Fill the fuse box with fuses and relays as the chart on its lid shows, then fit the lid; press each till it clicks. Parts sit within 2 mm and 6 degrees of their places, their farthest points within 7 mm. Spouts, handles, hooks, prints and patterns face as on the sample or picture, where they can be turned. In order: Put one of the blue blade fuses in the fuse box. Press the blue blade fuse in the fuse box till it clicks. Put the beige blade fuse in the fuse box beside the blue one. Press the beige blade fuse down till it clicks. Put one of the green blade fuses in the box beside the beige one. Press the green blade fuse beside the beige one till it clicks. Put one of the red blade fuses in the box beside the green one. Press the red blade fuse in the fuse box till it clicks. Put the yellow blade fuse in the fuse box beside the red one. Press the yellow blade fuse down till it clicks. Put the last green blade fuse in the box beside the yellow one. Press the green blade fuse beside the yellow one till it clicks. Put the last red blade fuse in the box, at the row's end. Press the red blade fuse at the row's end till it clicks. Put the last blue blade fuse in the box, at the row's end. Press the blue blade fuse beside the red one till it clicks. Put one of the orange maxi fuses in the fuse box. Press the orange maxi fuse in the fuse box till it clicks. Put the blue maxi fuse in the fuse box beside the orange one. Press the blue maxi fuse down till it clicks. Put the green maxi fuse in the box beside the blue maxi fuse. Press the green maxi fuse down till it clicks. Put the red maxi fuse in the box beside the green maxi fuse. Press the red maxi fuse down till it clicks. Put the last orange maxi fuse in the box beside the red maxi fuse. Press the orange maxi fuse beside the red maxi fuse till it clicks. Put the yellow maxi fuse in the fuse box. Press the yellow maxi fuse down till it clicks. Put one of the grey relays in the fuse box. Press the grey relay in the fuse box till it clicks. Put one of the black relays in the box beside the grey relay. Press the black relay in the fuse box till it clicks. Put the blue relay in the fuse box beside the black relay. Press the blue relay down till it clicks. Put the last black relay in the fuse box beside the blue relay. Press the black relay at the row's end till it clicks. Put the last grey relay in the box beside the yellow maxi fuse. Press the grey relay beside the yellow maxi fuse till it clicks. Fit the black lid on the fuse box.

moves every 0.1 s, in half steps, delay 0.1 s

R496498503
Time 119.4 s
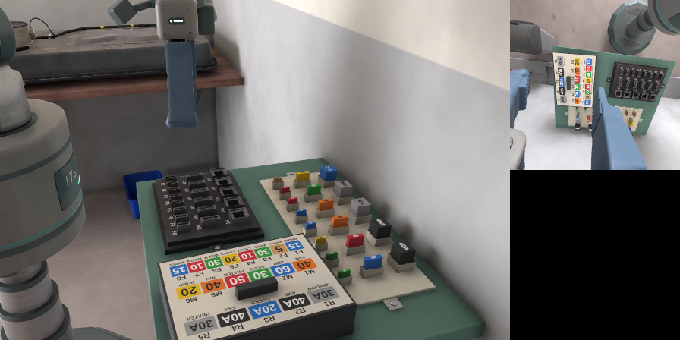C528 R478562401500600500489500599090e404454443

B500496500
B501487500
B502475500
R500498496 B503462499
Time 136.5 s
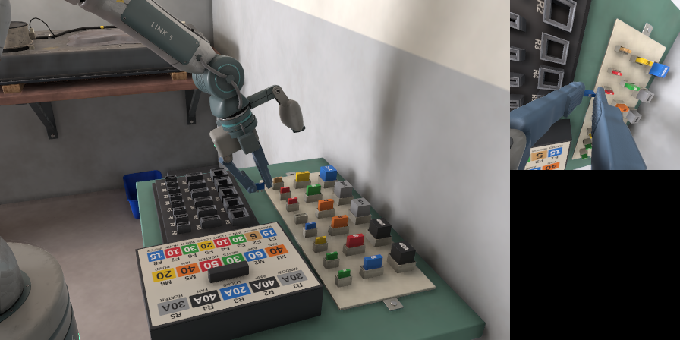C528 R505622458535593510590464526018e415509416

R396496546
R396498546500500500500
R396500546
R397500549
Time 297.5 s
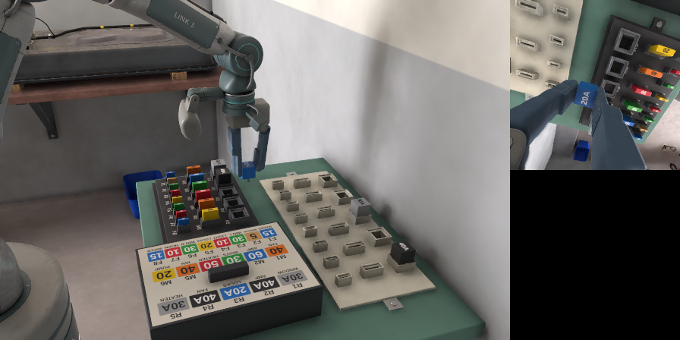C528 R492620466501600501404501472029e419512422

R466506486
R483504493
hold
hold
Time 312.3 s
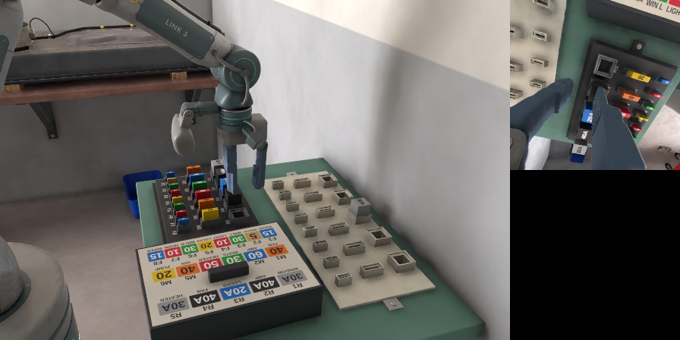C528 R493623453499600501404500472037e419511417

R498532499
R498534499
hold
hold
R498508499
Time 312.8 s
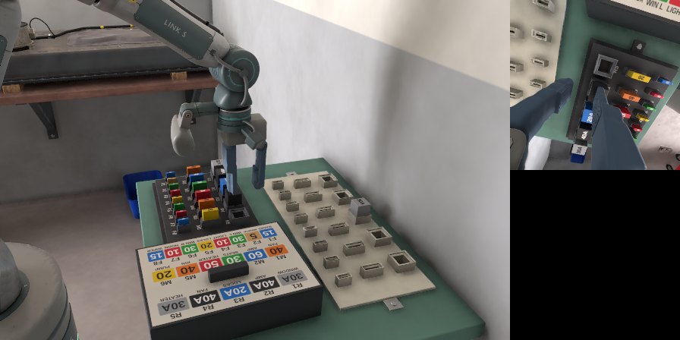C528 R493623453500600501404500472037e419511417

R500484500
R511472497
R525468495
R554478493
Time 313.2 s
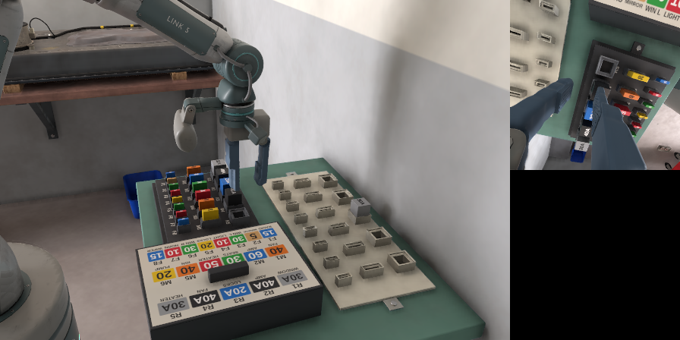C528 R494620453499600501404500472037e419511417

R580486491
R596494490
R599498490
R601502489499500497500
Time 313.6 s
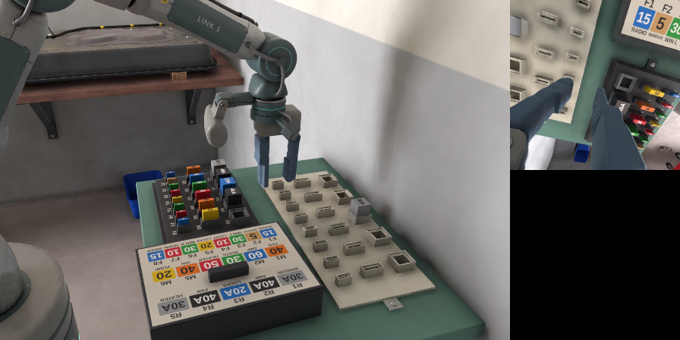C528 R511618452499600501404499472037e428515418

R601504489
R601508489
R601510489
R601514489
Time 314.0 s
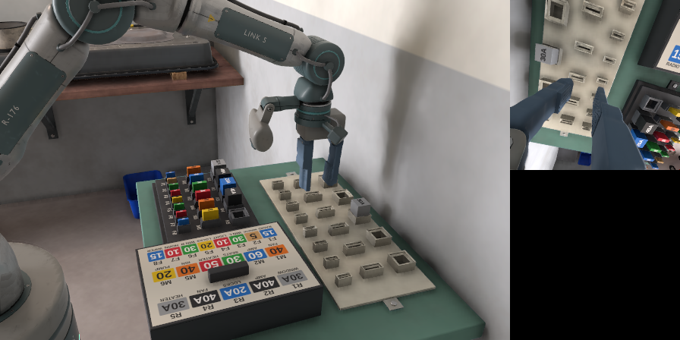C528 R532620450499600501404500472037e444526420

R596516490
R579518493
R556516494
R530512496500500496500
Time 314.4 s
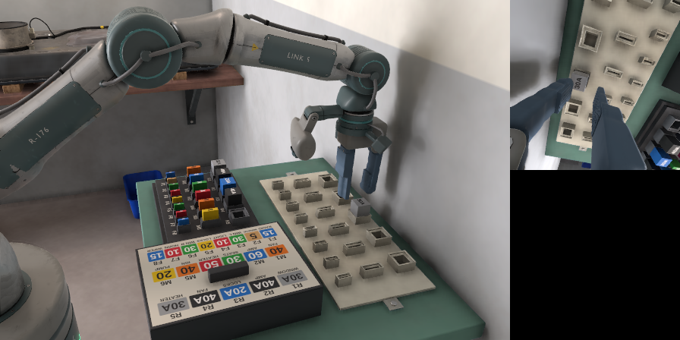C528 R550623448499600501404500472037e459542421

R513506498
R503500499
hold
hold
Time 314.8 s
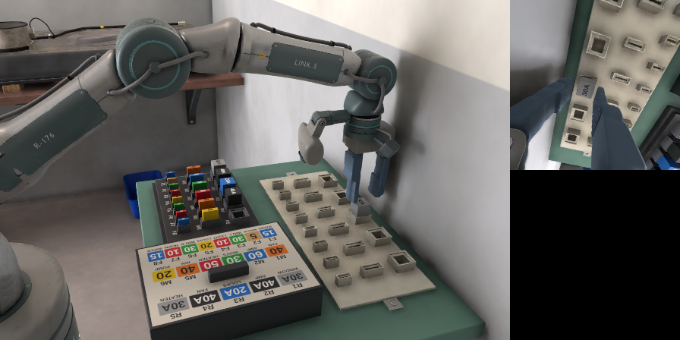C528 R553625448501600501404501472037e462547422

hold
R498514499
R497528501499500502500
R499534502
R502526501
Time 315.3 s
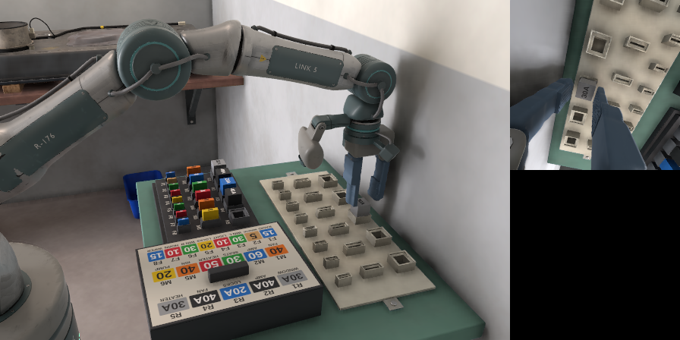C528 R553628448501600500404501472037e463548422

R501514498
hold
hold
R496498498500502500463
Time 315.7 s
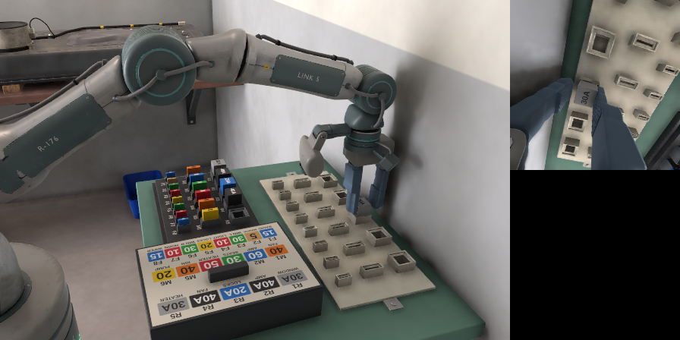C528 R554632448500600500404500472037e464549422

hold
hold
hold
R498496499
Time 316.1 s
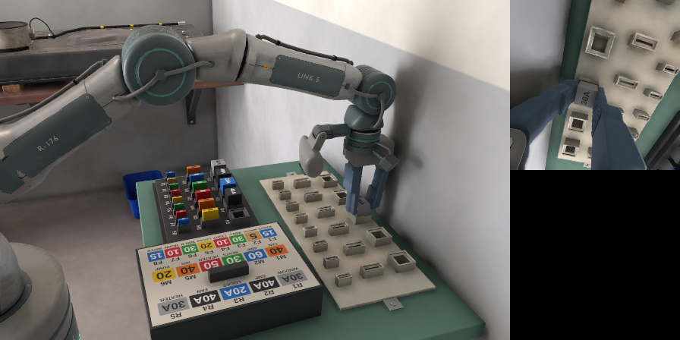C528 R554632448500600500404500473029e464549422

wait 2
R498472499
R496450498
R483444498
R463458494
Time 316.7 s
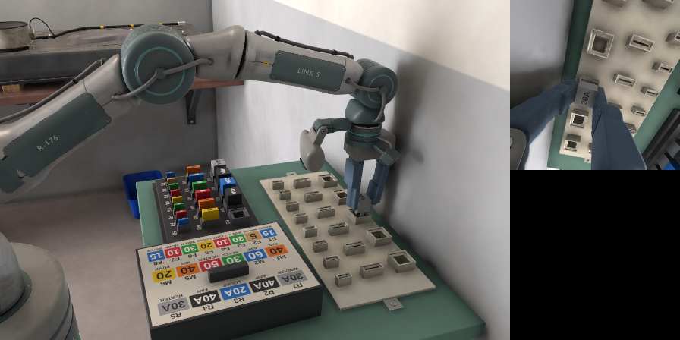C528 R554628448500600500404500473029e463548422

R437470491
R413474489
R397480488
R392484485
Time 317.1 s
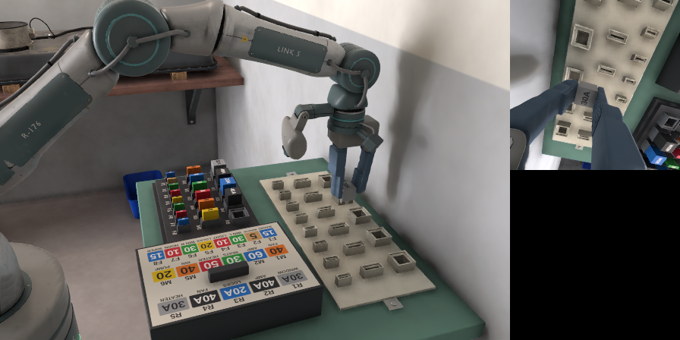C528 R543621447501600500404501473029e453535420

R392490485
R394494486
R394496486
R394498486
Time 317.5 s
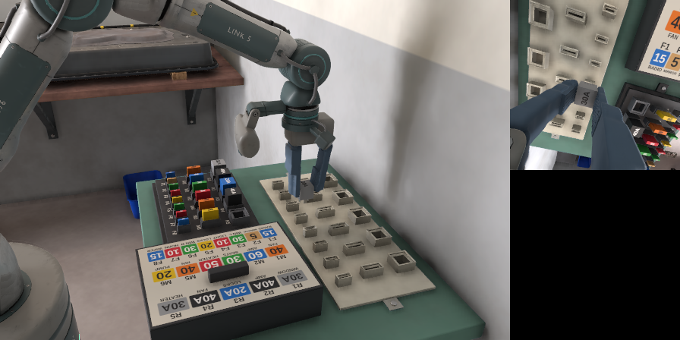C528 R521620444501600500404501473029e436520417

R394500486
R398504486
R415506488
R437506491
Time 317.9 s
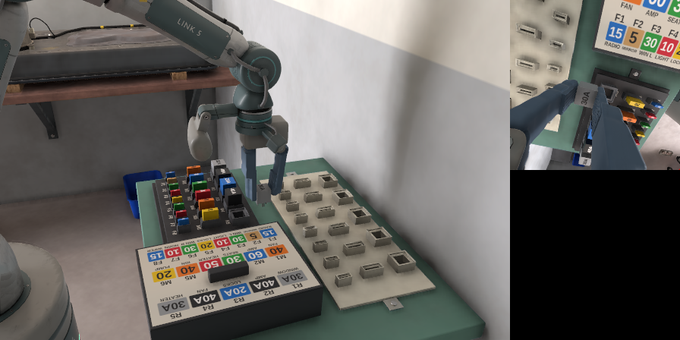C528 R500620442501600500404501473029e421511413

R464506494
R481504497
hold
hold
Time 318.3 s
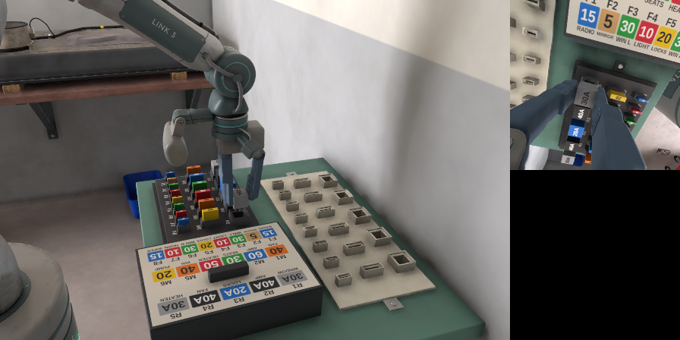C528 R491622440500600500404500473029e415508412

R498498499
R498498499
hold
R498504499502500501500
R498512499
R498520499503498499500
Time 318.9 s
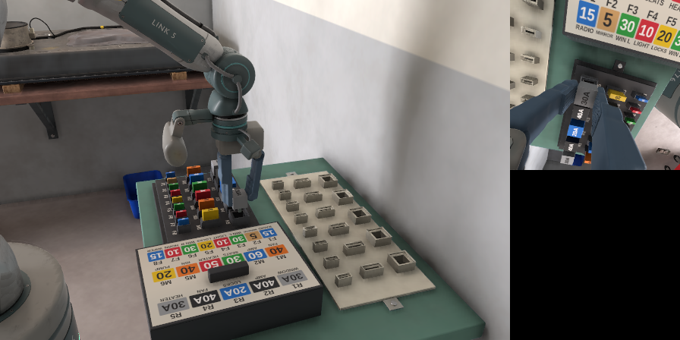C528 R491623440500600500404500473029e415508412

R497524501
R496526498500500500500
R496530500498500504500
R496534500499500506500
